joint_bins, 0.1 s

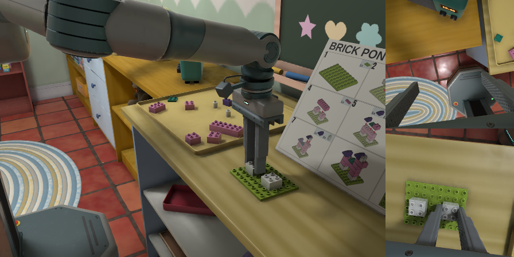R joints 72 74 -88 84 -94 75 11, 540 -617 27, 0 0 -100, 1 100 0, 30. L joints 107 42 -85 120 -71 98 -101, 488 185 317, 0 0 -100, 0 -100 0, 128. Torso joints 665. Base. Camera 133 -1222 442, 36 84 -41, 91 -41 -5

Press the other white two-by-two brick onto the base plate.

129 128 128 128 128 129 128 0 128 128 128 128 128 128 128 255 128 128 128 128
